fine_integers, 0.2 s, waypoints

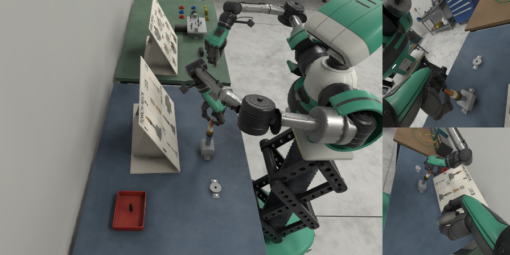R 375 -295 264, 1 1 -100, 58 81 1, 21, tips 15 29 124, 24 65 125, 5 64 125, -10 43 56, -22 42 51. L 400 -6 164, 0 0 -100, 81 -59 0, 5, tips 17 -32 106, 18 -60 108, 6 -45 62, -10 -43 56, -22 -42 51. Base. Camera 570 862 973, -8 -72 -69, -100 3 8
37452,-29453,26437,9588,29853,182,2058,1470,2910,12403,2401,6494,12481,532,6443,12455,-970,4304,5569,-2206,4197,5102,39953,-634,16426,-28004,-14204,42,538,1664,-3214,10573,1826,-5963,10840,626,-4541,6235,-986,-4302,5586,-2171,-4190,5102,0,0,0

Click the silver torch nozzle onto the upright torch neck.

37448,-29442,26481,9587,29853,181,578,1727,4611,11918,2178,5547,12175,620,5757,12192,-983,4238,5587,-2161,4158,5101,39917,-647,16458,-26312,-17142,56,885,1666,-3105,10581,1728,-6259,10785,628,-4460,6293,-1002,-4245,5602,-2102,-4102,5178,-8,9,1
